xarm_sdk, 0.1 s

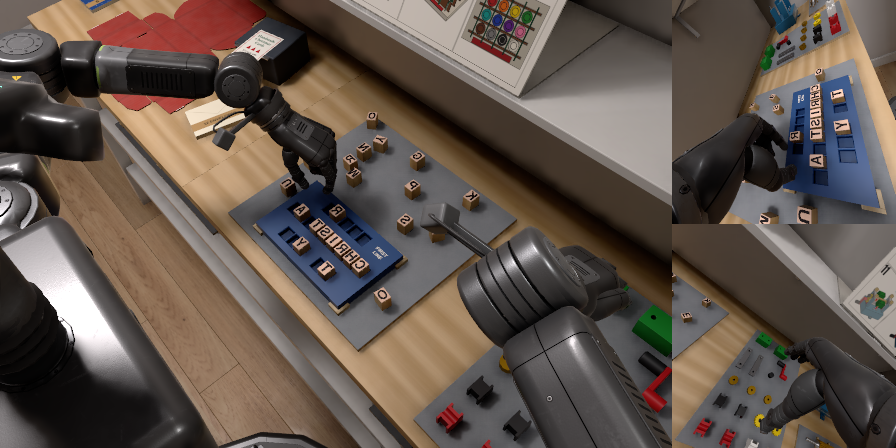R 434 -210 1032, 0 0 -100, 100 0 0, 96, tips 15 -12 123, 21 106 124, 4 106 125, -13 107 122, -28 104 102. L 444 251 855, -1 -1 -100, -49 87 -1, 14, tips 15 -27 124, 15 -67 125, 7 -44 70, -10 -40 64, -22 -39 56. Base. Camera 115 -338 1612, 32 52 -79, 77 -63 -11
right.set_servo_cartesian([433.9, -210.0, 1032.2, -179.8, 0.1, 90.0])
right.set_gripper_position(850)
right.move_thumb(15.0, -12.0, 123.1)
right.move_index(21.1, 105.6, 124.2)
right.move_middle(4.0, 106.3, 125.3)
right.move_ring(-12.5, 106.7, 121.6)
right.move_little(-28.1, 104.4, 102.2)
left.set_servo_cartesian([444.2, 251.2, 855.4, -179.7, -0.5, -150.6])
left.set_gripper_position(123)
left.move_thumb(15.3, -26.6, 124.1)
left.move_index(15.4, -67.1, 125.4)
left.move_middle(6.5, -43.8, 69.6)
left.move_ring(-9.7, -40.4, 64.0)
left.move_little(-21.8, -39.5, 56.4)
base.move(0.0, 0.0, 0.0)

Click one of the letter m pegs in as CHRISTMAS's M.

right.set_servo_cartesian([433.7, -210.1, 1031.9, -179.8, 0.0, 90.0])
left.set_servo_cartesian([471.8, 252.6, 857.0, -179.9, -0.3, -129.8])
left.set_gripper_position(126)
left.move_thumb(15.4, -27.3, 123.6)
left.move_index(15.3, -67.0, 125.3)
left.move_middle(6.3, -44.0, 70.7)
left.move_ring(-9.8, -40.6, 64.5)
left.move_little(-21.8, -39.5, 58.0)
